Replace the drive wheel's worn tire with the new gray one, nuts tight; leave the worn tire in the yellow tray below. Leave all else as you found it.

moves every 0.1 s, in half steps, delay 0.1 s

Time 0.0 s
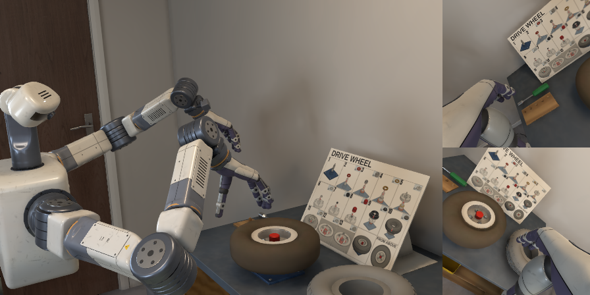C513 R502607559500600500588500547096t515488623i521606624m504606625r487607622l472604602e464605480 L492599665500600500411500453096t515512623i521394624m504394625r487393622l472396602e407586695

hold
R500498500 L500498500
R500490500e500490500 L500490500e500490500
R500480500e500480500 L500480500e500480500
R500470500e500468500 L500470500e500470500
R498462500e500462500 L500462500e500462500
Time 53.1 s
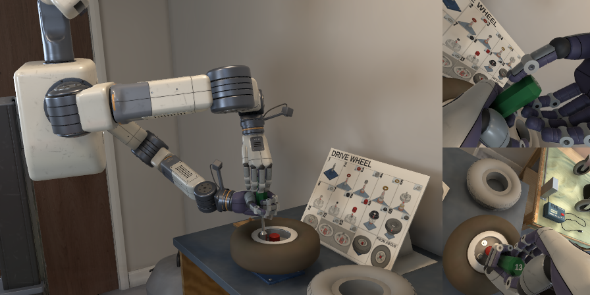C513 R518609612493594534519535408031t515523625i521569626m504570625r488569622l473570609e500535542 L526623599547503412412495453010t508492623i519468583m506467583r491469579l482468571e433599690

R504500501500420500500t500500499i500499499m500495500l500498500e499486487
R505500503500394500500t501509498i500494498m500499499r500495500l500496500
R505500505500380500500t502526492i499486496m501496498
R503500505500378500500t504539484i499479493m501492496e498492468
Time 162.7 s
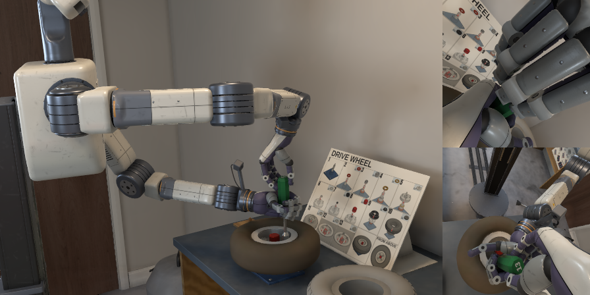C513 R533609607534594497406534509025t515527624i521568625m504566625r488562622l472564610e500542543 L540623595547503412412494453010t515493624i519469583m506467582r491470579l482468571e424616662

R503500495499380498500t502525492i499482495
R503500495500380500500e499488512
R505500495500382500500t502523492i499483495
R505502497499416498500t502521493i499484495
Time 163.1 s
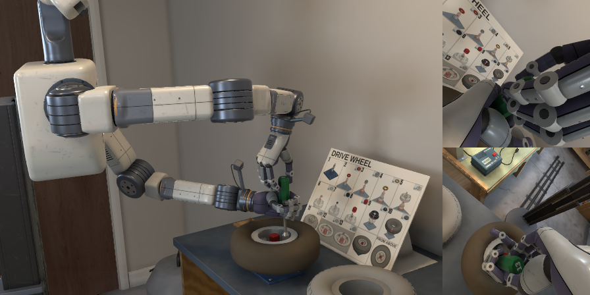C513 R533609607525594523430534437025t515528624i521568626m504567625r488562622l472564610e500540546 L540623595547503412412494453010t515493624i519469583m506467582r491470579l482468571e424616662

R502502500500462498500t502518494i499485496m501494498
Rt501511497i499488497m501496499
R502500500500500500500i499489497
hold
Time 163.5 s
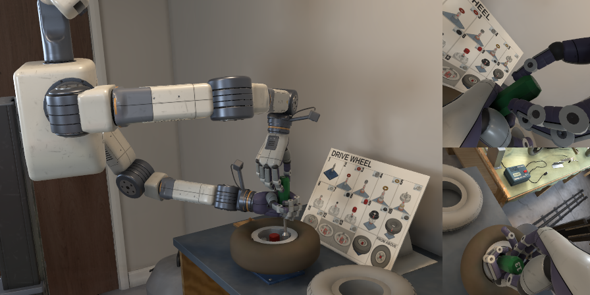C513 R533609607521594526442534426026t515526624i521568625m504566625r488562622l472564610e500540546 L540623595547503412412494453010t515493624i519469583m506467582r491470579l482468571e424616662

Rt501514497
Rt501516496i500488497 L502498499500494500500
L509494496500482500500
L511492497500476500500
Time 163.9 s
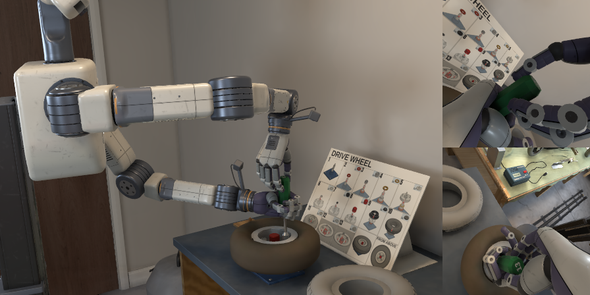C513 R533609607521594526441533426025t515527624i522568625m504566625r488562622l472564610e500540546 L541622595551503414414494449010t515493624i519469583m506467582r491470579l482468571e423617659

L507496498500484500500
Rt502518495i498486496m500495498
Rt502520494i498485496 L500498498500498500500
Rt502521493i499484495m501494498
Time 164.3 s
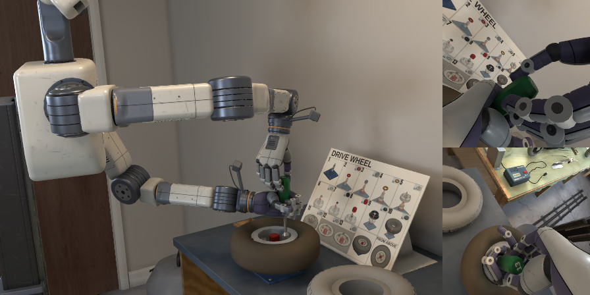C513 R533609607521594526441533426025t515527624i521568625m504566625r488562622l472564610e500540546 L543622595557503418418494442010t515493624i519469583m506467582r491470579l482468571e421618654

hold
Lt500503500i500499495m500499494r500499493l500499495
Lt500501500i500499494m500501490r500502489l501501491
Lt500499500i500499494m500500491r500501490l500501492
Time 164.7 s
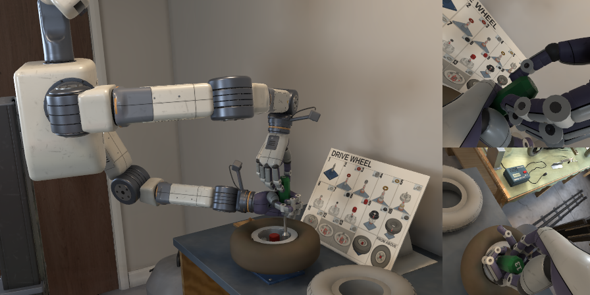C513 R533609607521594526441533426025t515527624i522568625m504567625r488562622l472564610e500540546 L543622595558503418419494442012t515495624i519468579m506467577r491470573l482467566e421618654

Lt500499500i500498495m500499493r499499492l500499493
Li500498495m499498494
Li500498496m499498494r499497496l499497496
Rt502517495i498485496m500494498 Li500497496m499498494r499496496l499497496
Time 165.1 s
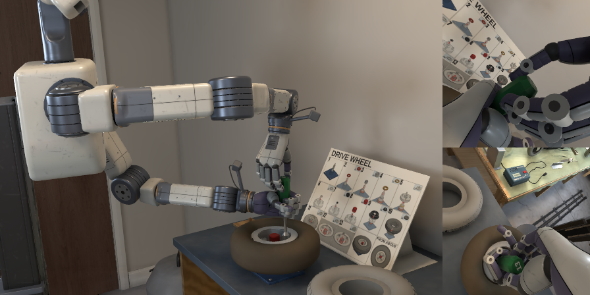C513 R533609607521594526441533426025t515527624i522568625m504567625r488562622l472564610e500540546 L543622595558503418419494442012t515494624i519466573m505466571r491469565l480466559e421618654

Rt502519494i498484495 Li501497496m500498494
Li501497496r500496496l500497497
Rt501517495i499485496 Li501498495
Rt501512497i500488497m501496499 Li501498495r501496496l500499499
hold
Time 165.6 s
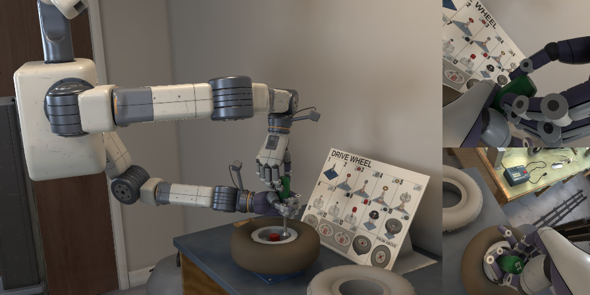C513 R533609607521594526441533426025t515527624i520568625m504566625r488562622l472564610e500540546 L542622595558503418419494442013t515494624i520464571m505466570r491467563l479462555e421618654

hold
R500502502500548498500t500512497i499490497m501497499e498502500
R497498503500596498500t500505499i499496499m500499500
R496478507500622498500t501499500i500501500m499500500r500501500l500501500e500498492
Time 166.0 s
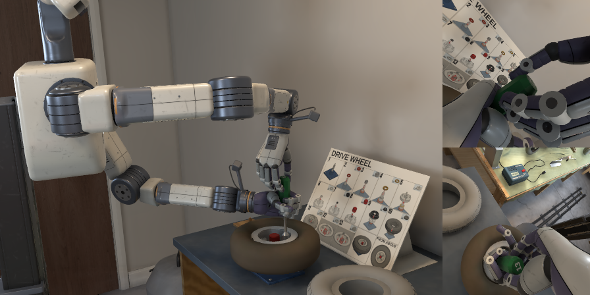C513 R533609607526594521428534439026t513526624i521568625m504567625r488562622l472564610e500541546 L542622595558503418419494442013t515493624i520465571m505466570r491467562l479462554e421618654

R495452505502624499500t504497500i500503500m499502500r500503500l500503500e503482480
R483428496502624499500t504496500i500504500m500504500r500505500l500505500e500464451
R463418482500622500500t501495500i500505500m500506500r500511500l500511500e498458429
R452422479500624500500i500503500r500510500l500510500e492454417 L499496498498500500500e495502488
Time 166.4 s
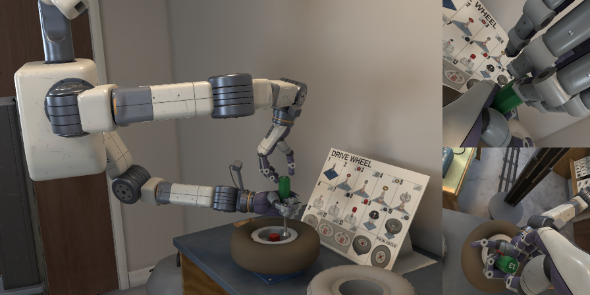C513 R531599607534594494407535515033t515523624i521572625m504570625r488566622l472568610e500535537 L543622595558503418419493442013t515493624i520465571m505466570r491467562l479462554e421618654

R453436484500624500500m500503500e487456420 L499490498e497502495
R470462496502622500500e487464439 L500478500
R488486507502624500500e488470458 L500468502
R499500512500624502500e489468472 L495464505500504498500
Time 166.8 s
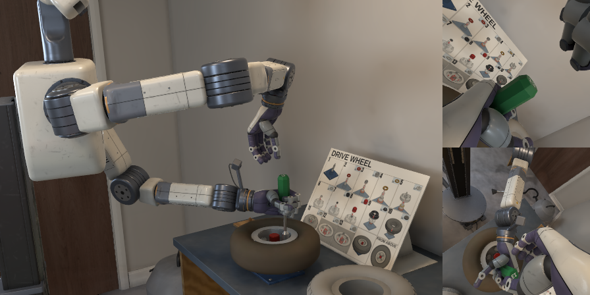C513 R523588603519594471451535580039t515520624i521574625m504574625r488575622l472576610e497527525 L542619594558502418419493442013t515493624i520465571m505466570r491467562l479462554e422618656

R501502511500624502500 L484468506501512494500
R500500508500624500500 L468478510505524489500
R498498508500624498500e488456497 L453490513506534485500
R498498508500622498500e488452507 L447496515507540481500
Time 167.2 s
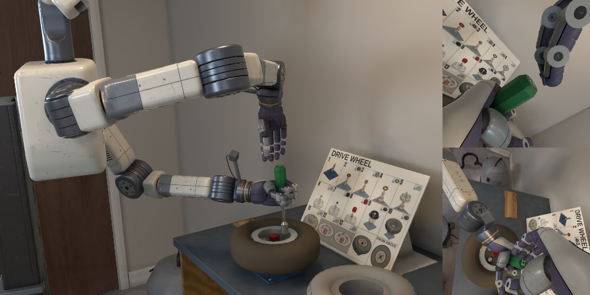C513 R522588605490594467528535589039t515520624i521574625m504574625r488575622l472576610e495520523 L538614596548501412412499452013t515493624i520465571m505466570r491467562l479462554e422616668

R498500508500624500500e489452518 L442500516507542481500
R499500506502624500500e491456529 L442504516509542480500
R499500506500624500500 L442502516509544480500e495482550
R497500503500624500500 L443504514507544481500e503480546
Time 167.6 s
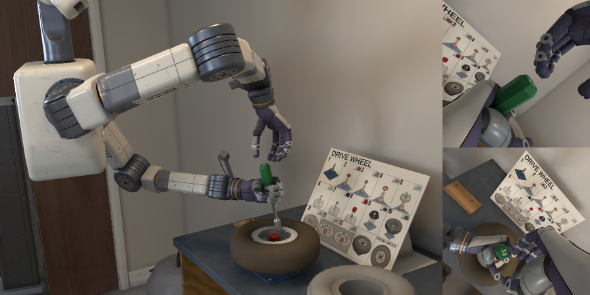C513 R521588607468594486586535537039t515520624i521574625m504574625r488575622l472576610e493510527 L525614598522501402403513479013t515494624i520465571m505466570r491467562l479462554e419614678

R495500503500624500500 L447502515507542481500e507480537
R493500504500626500500 L454508511506536483500
R493498504500624500500 L469510509505528487500
R493500504498624500500e496486555 L483514504504518493500
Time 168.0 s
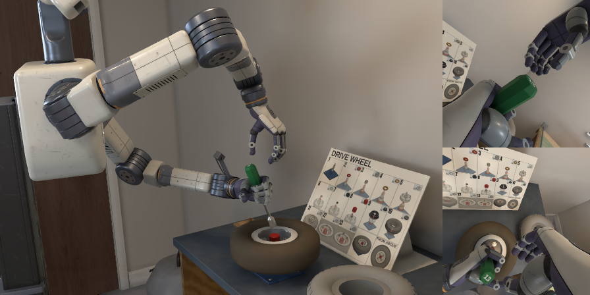C513 R519588609469594515584535459039t515520624i521574625m504574625r488575622l472576610e492506537 L514615601496505400403526505013t515494624i520465571m505466570r491467562l479462554e420611684

R491500504498622500500 L496512501
R488500507500622500500
R488500507500616500500e498500541 L502502500
R493500504500576500500
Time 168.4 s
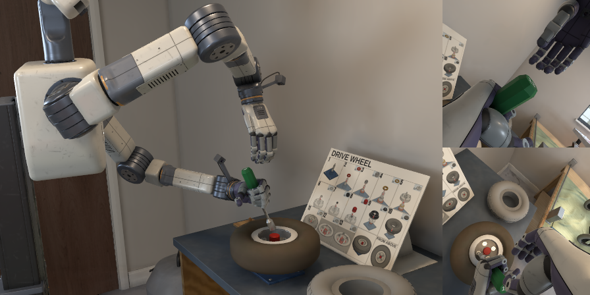C513 R518588611491594533524535409039t515520624i521574625m504574625r488575622l472576610e492505546 L512617601490506401404528511013t515494624i520465571m505466570r491467562l479462554e421611683

R498500501500532500500
R500500500500506500500
hold
hold
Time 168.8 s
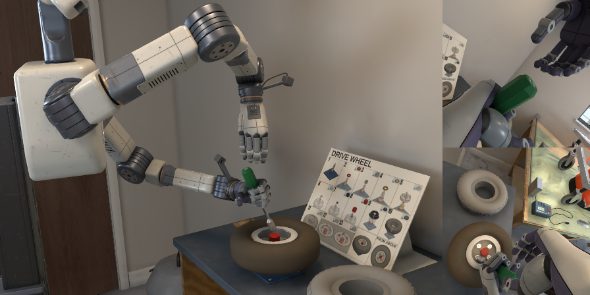C513 R518588611499594534502534406039t515520624i521574625m504574625r488575622l472576610e492505548 L513617601490506401404527511013t515493624i520465571m505466570r491467562l479462554e421611683

L504508501502498500500
R500500498 L510516502501496502500
L510522501501496502500
L508520500
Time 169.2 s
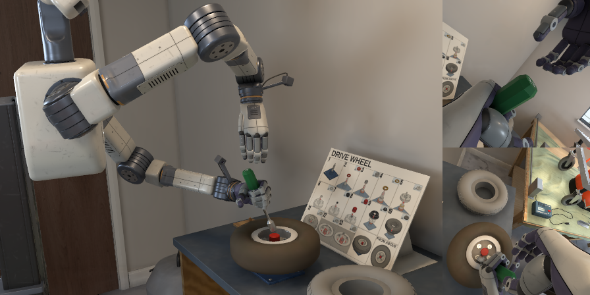C513 R518588611499594534502534406039t515520624i521574625m504574625r488575622l472576610e492505547 L514619601492506401404527509013t515493624i520465571m505466570r491467562l479462554e421611682

L504516499
L502512500
L500508500
L502504500
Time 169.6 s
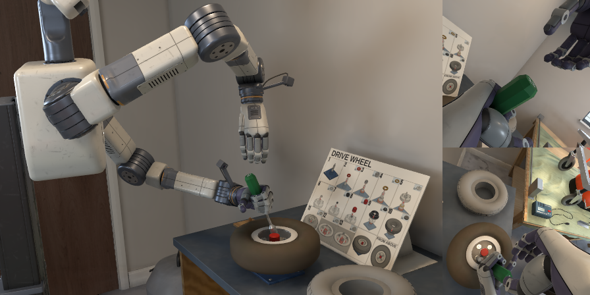C513 R518588611499594534503534406039t515520624i521574625m504574625r488575622l472576610e492505547 L515622601492507400404526509013t515493624i520465571m505466570r491467562l479462554e421612680

hold
L506500500
L506500500
L508500500501500502500
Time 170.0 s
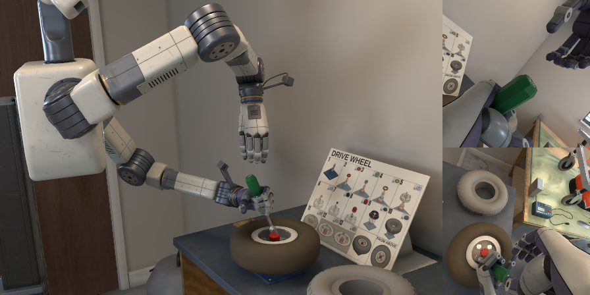C513 R518588611499594534503534406039t515520624i521574625m504574625r488575622l472576610e492505547 L516623601493507400404526509013t515493624i520465571m505466570r491467562l479462554e422612680

L516498500501500513500
L527496501500500523500
R502500500 L532496502499500527500
R505504503 L532498502501500529500
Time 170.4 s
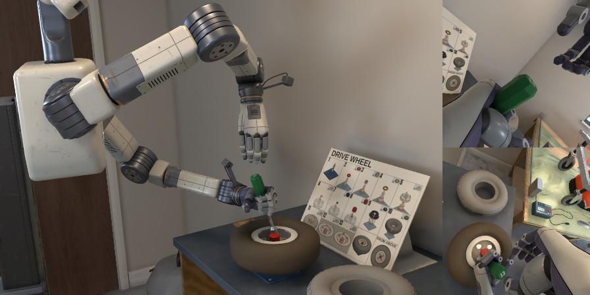C513 R518588611499594534503534406039t515520624i521574625m504574625r488575622l472576610e492505547 L519622601492506400402516509013t515493624i520465571m505466570r491467562l479462554e427608682

R518522511 L533498500501500529500
R532544521e517546523 L531498502501500527500
R543556527e522566528 L522500502501500521500
R543560527 L516500502500496515500
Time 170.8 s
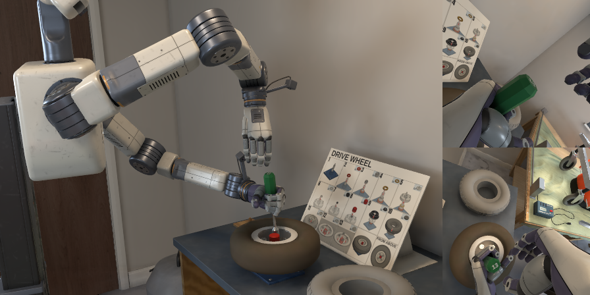C513 R522593613499594534503534406039t515520624i521574625m504574625r488575622l472576610e494513552 L525622601491504400400496509013t515493624i520465571m505466570r491467562l479462554e433602684

R530558518 L518500501500476506500
R514556510e509544513 L521500499500452500500
R504548501e511546499 L522498502500436498500
R498538500 L522498504500434498500
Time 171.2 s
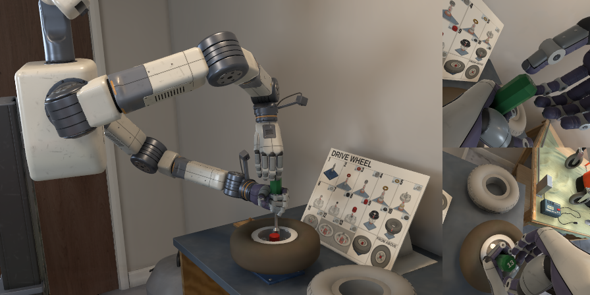C513 R528605617499594534503534406039t515520624i521574625m504574625r488575622l472576610e497523555 L530622602513503401401492487013t515493624i520465571m506466570r491467562l479462554e427607683

R500522498 L525498506500434498500
L525498508500434498500
R500502500 L524498512500432498500
L521498516500432500500e446542340
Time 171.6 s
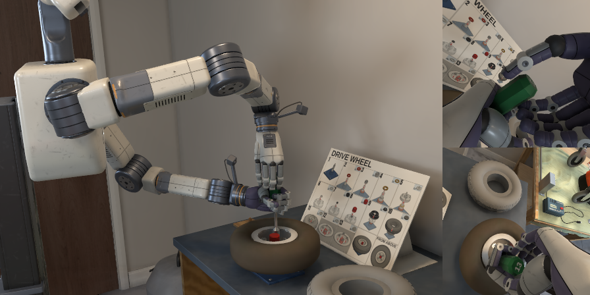C513 R528609617499594534503534406039t515520624i521574625m504574625r488575622l472576610e497525555 L537622604555503416417492445013t515494624i520465571m505466570r491467562l479462554e415620663

L518502519500432500500e471516364
L515500520500436500500e501498409
L509500513500458498500e510494453
L505498505500482498500e509498482
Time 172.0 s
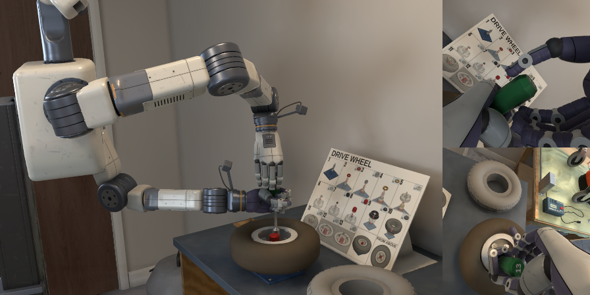C513 R528609616499594534503534406039t515520624i521574625m504574625r488575622l472576610e497525555 L541622609585503448448492415013t515494624i520465571m505466570r491467562l479462554e413621644

L501498502500496500500
hold
hold
L500500498
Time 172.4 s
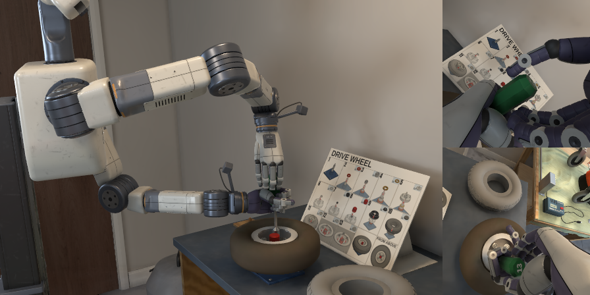C513 R528609617499594534503534406039t515520624i521574625m504574625r488575622l472576610e497525555 L541622610587503451451492413013t515494624i520465571m505466570r491467562l479462554e413621643

hold
R500500500
Rt500506500i500495500m500495500r500494500l500491500 L500500498
R500500500500498500500 L501498496504500499500e507498512
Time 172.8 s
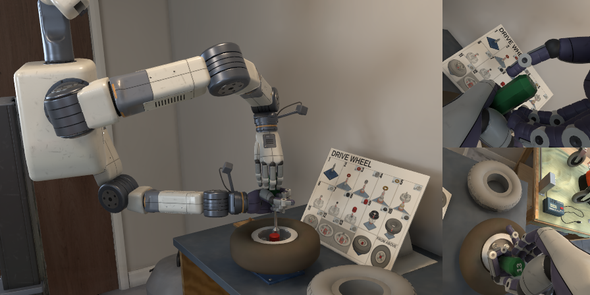C513 R528609617499594534503534406037t515521624i521573625m504573625r488573622l472574610e497525555 L541622609587503451451492413013t515494624i520465571m505466570r491467562l479462554e413621643

Ri500495500m500495500r500494500l500496500 Le511496515
R500500500t500504500i499500500m500495500r500495500l500498500 L502500499504500499500
Rm501500500
Rt500507499i500494499m501497499r500496500l500497500
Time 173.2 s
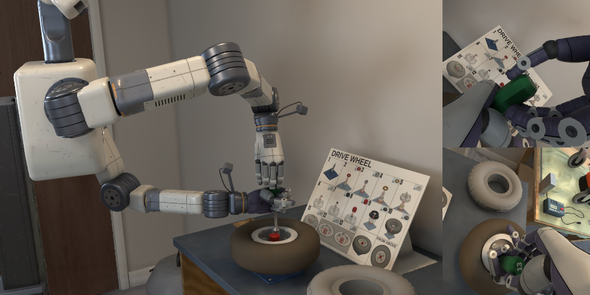C513 R528609617499594534503534406029t515526624i521571626m504569626r488566622l472568610e497525555 L542622609587503451451495413013t515494624i520465571m505466570r491467562l479462554e414621645

Rt502524492i500484496m501492497
Rt504538483i499476492m500487495 Li500502505m500501507r500502507l501502506
Rt504538482i499476492m500487495 Lm500499510r500499511l501501507
Rt504536484m500485495r500498500l501498500 Li500501506m500497512r500498512l501501507
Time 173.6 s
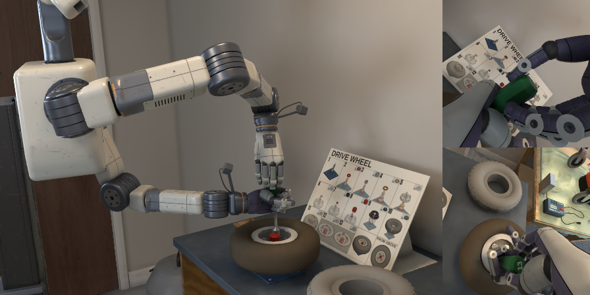C513 R528609616499594533503534406025t515530624i521569625m504570626r488563622l472566610e497525555 L541622609587504451451495413012t515494624i520466575m505467576r491469568l480464559e414621645

Rt503533486 Li500501506m500500508r500497512l501501505
Rt503529487i498479493m501486495 Li500502505m500503504r500499509l501502504
Rt502526490i498481495m501487496 Li499502504m500503500r500503504l501502504
Rt502522492i499484496m501489496 Lm500501499r500503499l501502504
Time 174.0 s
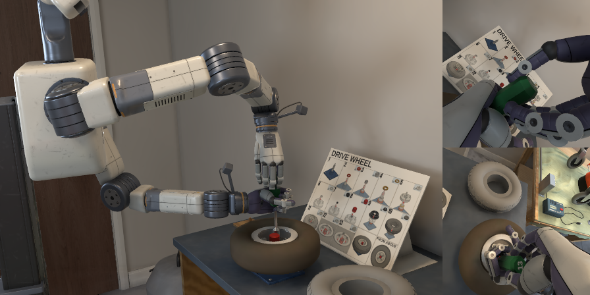C513 R528609616499594533503533406025t516530624i521570625m503569626r488562622l473564610e497525555 L542622609587504451451495413010t515494624i520468581m505468583r491467581l481466566e414621645

Rt501520493i499485496 Li499500502m500499499l501501504
Rt500518494i499485496m501490497 Li500500501r500501498l501501505
Rt500517495
Rt500516495i499486496
Rt500516495m501491497
Ri499487497
